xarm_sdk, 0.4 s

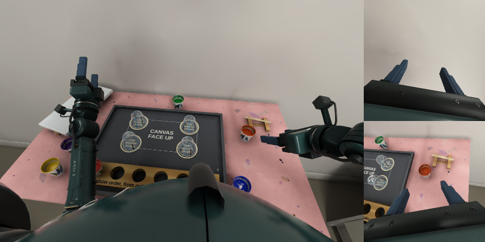R 409 -251 157, 59 23 -77, 36 -93 0, 76. L 542 365 260, 91 21 36, -34 -16 93, 78. Base. Head 6 50. Camera 106 8 554, 64 7 -77, 11 -99 0
right.set_servo_cartesian([409.0, -251.3, 157.1, -179.7, -39.6, 21.1])
right.set_gripper_position(590)
left.set_servo_cartesian([541.6, 364.6, 260.4, 68.5, -4.1, 104.8])
left.set_gripper_position(604)
base.move(0.0, 0.0, 0.0)
head.move(6.0, 49.9)

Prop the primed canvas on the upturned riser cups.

right.set_servo_cartesian([408.9, -251.2, 157.1, -179.7, -39.6, 21.1])
left.set_servo_cartesian([565.8, 395.7, 232.7, 81.9, 21.6, 116.7])
